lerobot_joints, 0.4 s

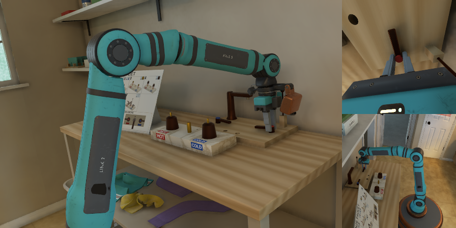R joints 7 11 95 -4 73 80, 762 -102 40, 1 -7 -100, 100 8 0, 21. Base. Camera -113 -763 382, 54 81 -23, 81 -58 -11
{"j1.pos": 7.1, "j2.pos": 11.4, "j3.pos": 94.5, "j4.pos": -4.0, "j5.pos": 72.9, "j6.pos": 79.6, "grip.pos": 19, "forward.pos": 0.0, "left.pos": 0.0, "turn_left.pos": 0.0}

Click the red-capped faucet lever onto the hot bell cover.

{"j1.pos": 6.3, "j2.pos": 9.7, "j3.pos": 89.9, "j4.pos": -3.5, "j5.pos": 79.3, "j6.pos": 79.8, "grip.pos": 9, "forward.pos": 0.1, "left.pos": 0.0, "turn_left.pos": 0.0}
